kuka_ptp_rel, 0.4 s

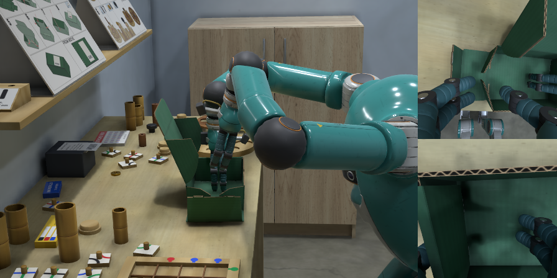R joints 120 57 -75 107 96 -92 -16, 489 -94 21, 0 -3 -100, -5 100 -3, 76, tips 0 -48 146, 12 47 146, -12 44 146. L joints 121 73 -55 122 -83 91 -5, 474 116 151, 29 -19 -94, 5 -98 21, 30, tips 0 24 145, 12 -23 147, -12 -23 147. Torso joints 314. Base. Camera 368 1558 635, 8 -95 -29, -100 -8 -3

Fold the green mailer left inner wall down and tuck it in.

R: PTP_REL {A1 -0.03, A2 0.07, A3 0.02, A4 -0.06, A5 0.02, A6 0.02, A7 -0.12}
R: GRIP(74.4)
R: SET_thumb({thumb_x 0.0, thumb_y -2.1, thumb_z -0.1})
R: SET_index({index_x 0.0, index_y 1.0, index_z 0.0})
R: SET_middle({middle_x 0.0, middle_y 1.1, middle_z 0.1})
L: PTP_REL {A1 -23.10, A2 27.85, A3 3.96, A4 5.71, A5 13.92, A6 -35.32, A7 -23.87}
L: GRIP(31.0)
